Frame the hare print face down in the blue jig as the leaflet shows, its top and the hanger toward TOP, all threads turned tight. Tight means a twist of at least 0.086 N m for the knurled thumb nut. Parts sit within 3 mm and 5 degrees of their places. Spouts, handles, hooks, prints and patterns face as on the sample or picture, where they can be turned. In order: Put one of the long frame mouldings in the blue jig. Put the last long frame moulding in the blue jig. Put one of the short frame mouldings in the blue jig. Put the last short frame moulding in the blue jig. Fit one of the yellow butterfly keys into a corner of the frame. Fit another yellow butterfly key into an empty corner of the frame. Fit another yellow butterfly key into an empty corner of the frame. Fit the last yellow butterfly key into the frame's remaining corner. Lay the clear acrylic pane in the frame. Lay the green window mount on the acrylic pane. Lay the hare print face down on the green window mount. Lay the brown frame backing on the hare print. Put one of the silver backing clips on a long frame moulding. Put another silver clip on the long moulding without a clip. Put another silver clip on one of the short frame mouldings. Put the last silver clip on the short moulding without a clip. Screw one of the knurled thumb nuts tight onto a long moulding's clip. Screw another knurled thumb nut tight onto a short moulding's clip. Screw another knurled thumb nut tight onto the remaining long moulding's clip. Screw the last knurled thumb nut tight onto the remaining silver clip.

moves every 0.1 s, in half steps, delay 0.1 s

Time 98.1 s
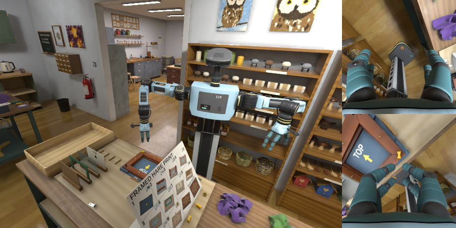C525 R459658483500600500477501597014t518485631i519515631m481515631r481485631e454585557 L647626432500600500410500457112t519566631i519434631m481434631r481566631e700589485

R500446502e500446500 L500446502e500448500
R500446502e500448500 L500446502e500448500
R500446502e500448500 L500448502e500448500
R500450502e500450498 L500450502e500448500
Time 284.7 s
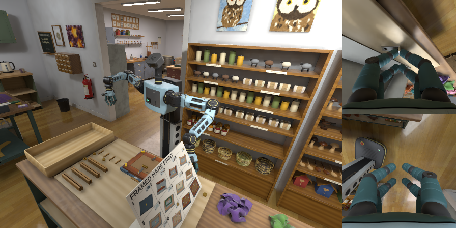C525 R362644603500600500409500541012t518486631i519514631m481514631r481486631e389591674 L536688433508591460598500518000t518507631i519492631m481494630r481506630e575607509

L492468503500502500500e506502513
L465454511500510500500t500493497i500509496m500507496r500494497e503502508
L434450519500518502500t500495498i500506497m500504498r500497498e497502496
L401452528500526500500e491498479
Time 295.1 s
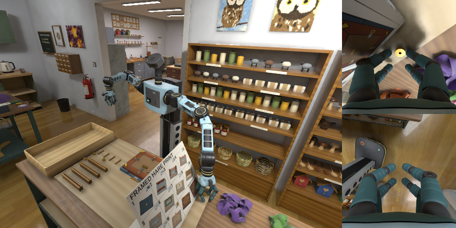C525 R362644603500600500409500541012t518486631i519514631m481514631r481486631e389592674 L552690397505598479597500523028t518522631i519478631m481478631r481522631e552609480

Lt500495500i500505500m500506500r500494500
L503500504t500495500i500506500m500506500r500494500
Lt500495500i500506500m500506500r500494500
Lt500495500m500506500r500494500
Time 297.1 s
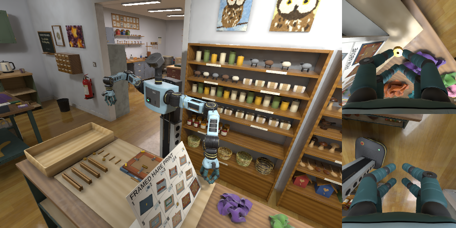C525 R362644603500600500409500541012t518486631i519514631m481514631r481486631e389592675 L558672413503598478599500514014t518513631i519483631m481494630r481506630e568606497

L479444630502520502500t500485493i500525489m500519489r500481489
L455458627502520502500e536496602
L436470622502520502500e527496591
L416484612502520502500e516500571
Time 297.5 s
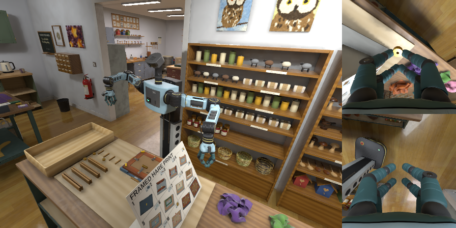C525 R362644603500600500409500541012t518486631i519514631m481514631r481486631e389592674 L554663433501597478600500503013t518512631i519483631m481495630r481505630e578605516

L401494602504520501500e511496549
L389506590504520501500e505496525
L382512581504520501500e503498504
L376520571502520502500e497500480
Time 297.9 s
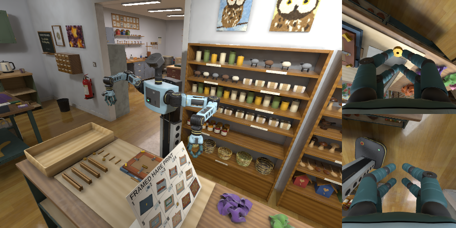C525 R362644603500600500409500541012t518486631i519514631m481514631r481486631e389592674 L539662449499598478600499492013t518512631i519483632m481495630r481505630e580605526

L371524562502520502500e494500458
L368528552502520502500e487500433
L365530545502520502500e478500410
L364532537502520502500e463502390
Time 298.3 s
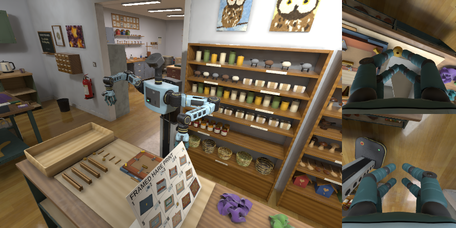C525 R362644603500600500409500541012t518486631i519514631m481514631r481486631e389592674 L518666459497598479598499481013t518512631i519483632m481495630r481505630e579605521

Re502492500 L363534529502520502500e449506380
L363534519500520502500
L364534508500520502500
L370532497500520502500
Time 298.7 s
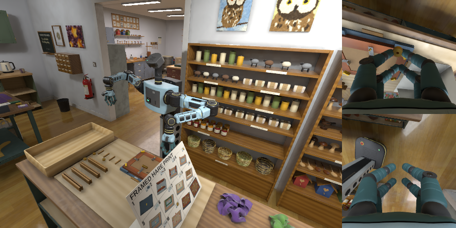C525 R362644603500600500409500541012t518486631i519514631m481514631r481486631e389592674 L495671463495598480595499470013t518512631i519483632m481495630r481505630e572605502

L382528490500518502500
L407522486500514502500
L434514487500510502500
L462508491
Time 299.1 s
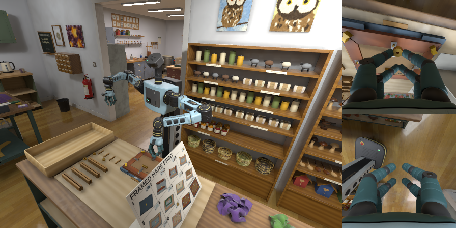C525 R362644603500600500409500541012t518486631i519514631m481514631r481486631e389591674 L477676462493598481592499461013t518512631i519483632m481495630r481505630e557606484

hold
L496500499t500490496i499519492m500513493r500487493
Lt500494498i499513495m500507496r500493496
Li499513495
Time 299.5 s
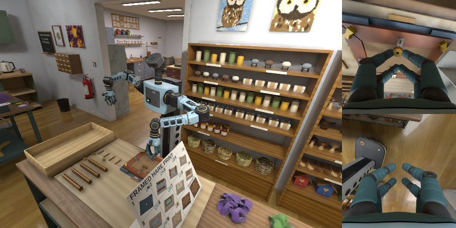C525 R362644603500600500409500541012t518486631i519514631m481514631r481486631e389591675 L473677461492598481592500460014t518513631i519483631m481495630r481505630e552607480

Li499513496r500492497
L505502503502500500500i499513496
L509504507508500499500
L514508510512500500500
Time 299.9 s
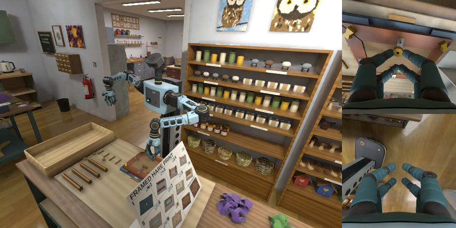C525 R362644603500600500409500541012t518486631i519514631m481514631r481486631e389591675 L474677461492598481592500460015t518513631i519483632m481494630r481506630e552607480

L516512512514500500500
L514514510
L509514507506500499500i499513495
L503512504
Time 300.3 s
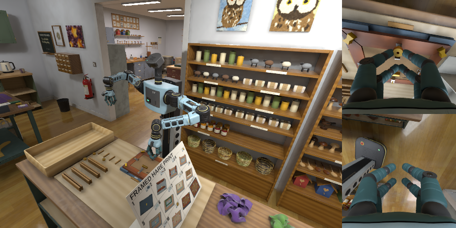C525 R362644603500600500409500541012t518486631i519514631m481514631r481486631e389591675 L475678462492599488592503460015t518513631i519483632m481494630r481506630e554607481

L500512502
L496510503496516501500i499513495
L493506507488542502500i499513495
L489500512484578504500i499513495
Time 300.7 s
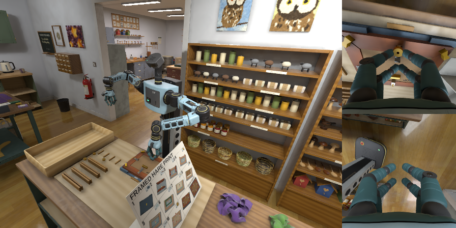C525 R362644603500600500409500541012t518486631i519514631m481514631r481486631e389591674 L475681463492599488590502456015t518513631i519483632m481494630r481506630e553607481

L486498516489614506500t501491497i499514495m500510496r500491496
L488498518494638503500t501489496i499516494m500512495r500489494
L491498521498650502500t500488495i499518493m500514493r500487493
L495498523500654500500t500486494i499520492m500516492r500485492
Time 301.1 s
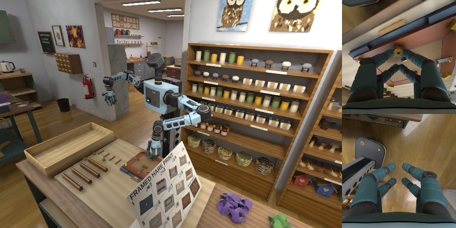C525 R362644603500600500409500541012t518486631i519514631m481514631r481486631e389591675 L473681464483598489556500417014t519514631i519483631m481494630r481505630e555607483

L499498524500656500500t500485493i499522490m500518490r500483490
L505498524500656502500t500483493i499524489m500520489r500481489
L509498521500656502500i499524489
L515498518500656500500t500484493i499524489
